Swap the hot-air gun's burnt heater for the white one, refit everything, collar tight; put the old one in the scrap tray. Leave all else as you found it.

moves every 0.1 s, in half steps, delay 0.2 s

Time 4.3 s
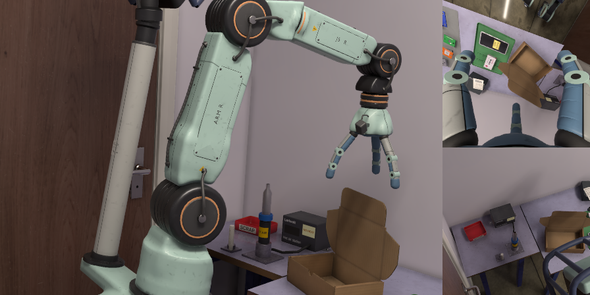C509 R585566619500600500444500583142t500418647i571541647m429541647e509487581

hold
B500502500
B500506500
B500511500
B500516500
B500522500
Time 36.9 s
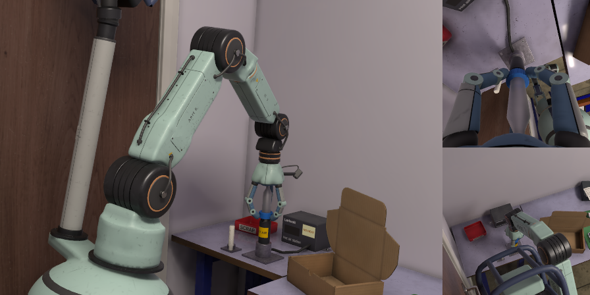C509 R537618713500600500480500402033t500478645i522513646m479512646e499504654

R498498501500398500500
R498498501500392500500t500515493i481487490m522490489
R500498500500392500500t500516492i478486488m525488487
R500498500500390500500t500518491i476484486m527487485
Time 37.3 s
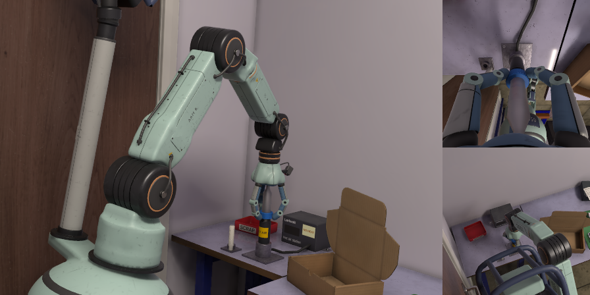C509 R537618712500600500538500407032t500478645i522514646m478511646e499504654

R500498500500390500500
R501498502500390500500m527488485
R501498502500392500500
R501498502500390500500
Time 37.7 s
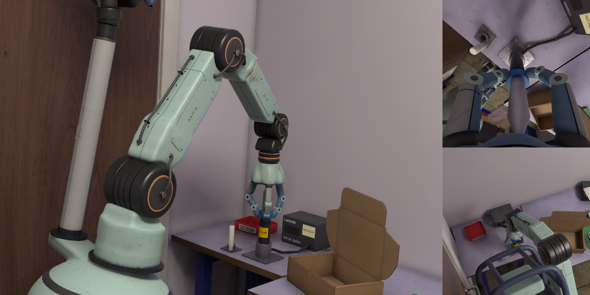C509 R537618712500600500594500465032t500478645i522513646m478511646e499504653

R500498503500390500500
R500500503498392501500
R500500500498390501500
R502500499500390500500
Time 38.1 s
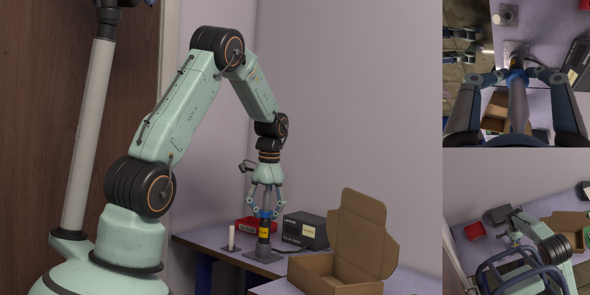C509 R537617712500600500590500544032t500478645i522512646m479511646e499504653

R502498499500392500500
R500498500500392500500
R500500500500392500500
R500500500499392498500
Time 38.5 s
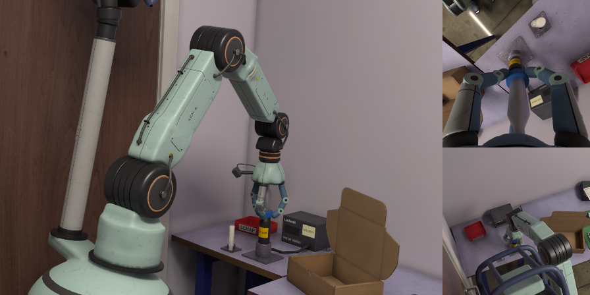C509 R537617712500600500529500596032t500478645i522512646m479511645e499504653

R500500500499390498500i475486486m527489485
R501498502498390501500
R501498502498390501500
R501500502500392500500
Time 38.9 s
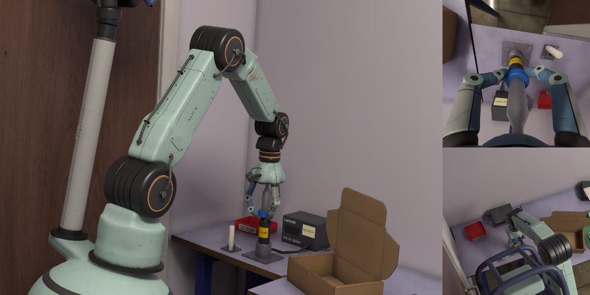C509 R537617712500600500450500586032t500478645i522512646m479511645e499504653

R500500500502390499500
R500498500500390500500
R500498500499390498500
R498500501500392500500
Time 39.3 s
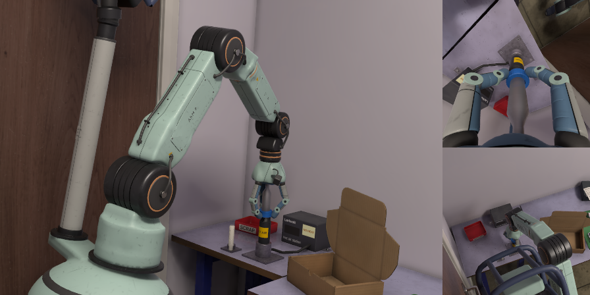C509 R538617712500600500402500522032t500478645i523512646m479512645e499504653

R498500501500396500500
R500500500500420500500
R500498500500450500500
R500498500500476500500
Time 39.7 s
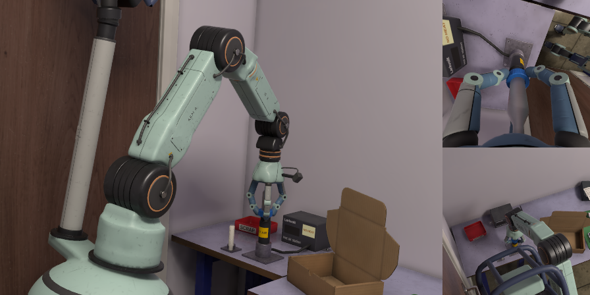C509 R537617713500600500417500444032t500478645i523512646m479512645e499504653

hold
hold
R500504500t500513494i480490490m520491490
R500506500t500505498i493496497m507497497
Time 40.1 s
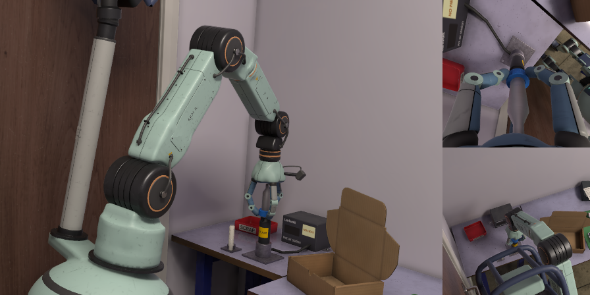C509 R537617713500600500433500426032t500478645i523512646m479512645e499504653

Rt500499500i501500500m499500500
R500502500t500497500i502501500m497501500
Rt500495500i504502500m496502500
R500498500
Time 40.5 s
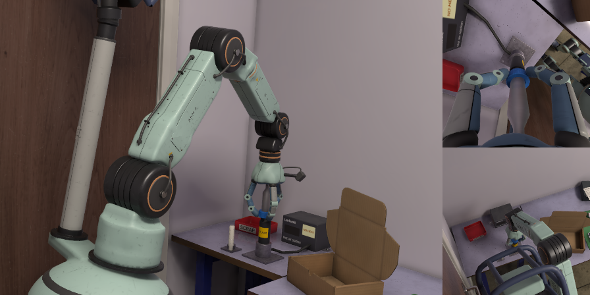C509 R537617713500600500432500426034t500477645i524513646m478512646e499504653

R500482500i501501500
R500468500t500502502i496499501m503499501
R500462500t500502501i496499500
R500464500t500503500i496498500
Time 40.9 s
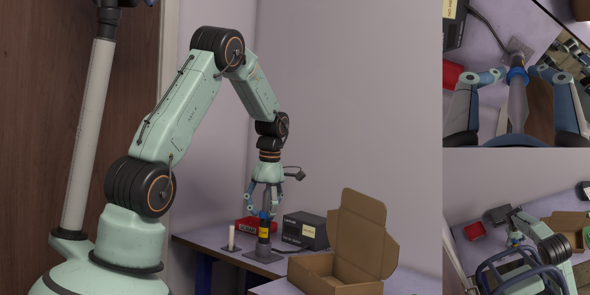C509 R537616713500600500432500426043t500472645i527515646m475514646e498503653

R500478500t500505500i496497500m505498500
Ri496497500m505497500
Rt500504500i496498500m505497500
Rt500505500i496498500m505497500
